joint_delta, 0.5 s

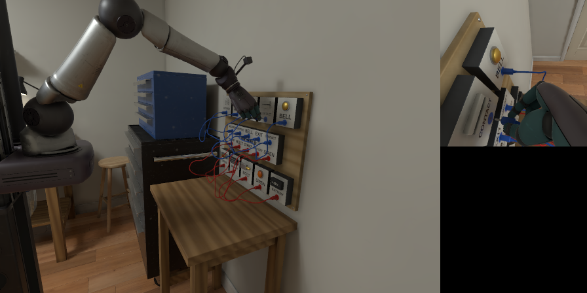R joints 37 44 55 77 108 -58 -32, 724 -96 383, 68 24 -69, -6 -92 -38, 0, tips 16 37 125, 16 59 126, 6 45 65, -10 42 58, -21 41 52. Torso joints 729. Base. Camera 200 -785 456, 46 86 -23, 89 -46 4

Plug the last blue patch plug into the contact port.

R486520494474494499487500t500509497i501491497m500500500r500500500l500500500 B500500500
